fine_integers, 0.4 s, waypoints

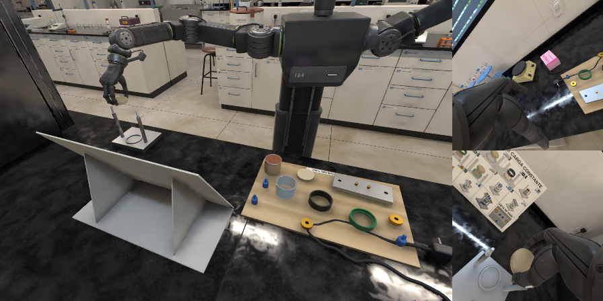R 277 -706 1098, 1 -4 -100, 97 -25 2, 45, tips 14 8 105, 20 65 106, 5 67 105, -9 36 47, -18 35 43. L 443 290 1239, 0 0 -100, -100 0 0, 81, tips 13 10 103, 18 -89 104, 3 -90 105, -11 -90 102, -24 -88 86. Base. Camera 993 -233 1424, -79 -11 -60, -11 99 -5
27690,-70646,109825,24495,19042,-207,4550,1367,786,10460,1986,6528,10563,484,6662,10520,-875,3612,4698,-1833,3495,4267,44277,28991,123893,22217,-22193,-11,8060,1262,1033,10331,1775,-8903,10426,337,-8952,10525,-1056,-9012,10209,-2367,-8787,8574,0,0,0

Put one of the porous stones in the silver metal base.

26660,-70917,109648,25112,18769,16,3086,1267,2686,10160,1886,5599,10442,484,5708,10306,-906,3554,4672,-1797,3495,4259,44318,29011,123875,22219,-22195,-3,8060,1261,1033,10331,1775,-8903,10426,337,-8952,10525,-1056,-9012,10209,-2367,-8787,8574,4,14,4
